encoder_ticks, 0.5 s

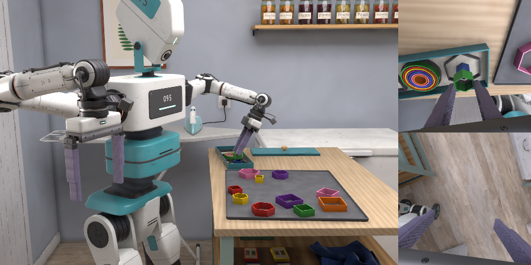R joints 36 108 -23 104 108 -100 7, 308 -522 1096, 0 0 -100, 0 -100 0, 128. L joints 81 106 -93 104 -75 100 -144, 185 502 932, -36 -28 -89, 61 -79 0, 41. Torso joints 391. Base. Camera 975 -1213 1418, -49 85 -21, 87 50 -1
2457,3278,1785,3234,3275,913,2125,128,2964,3251,993,3230,1199,3186,407,41,391,0,0,2048

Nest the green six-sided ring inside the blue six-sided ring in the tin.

2457,3278,1785,3234,3275,914,2125,128,2936,3235,950,3218,1191,3115,392,37,391,0,0,2048
